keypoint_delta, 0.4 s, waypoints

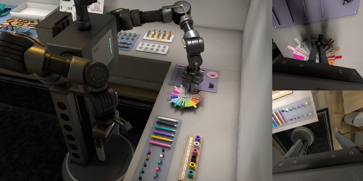R -119 738 612, 0 100 0, -34 0 -94, 110. L 277 969 1182, 0 100 0, 76 0 -65, 10. Base. Camera 1023, -2 63 77, 100 3 0

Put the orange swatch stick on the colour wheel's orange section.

R500500500 L500490505505499495499500502 B500500500
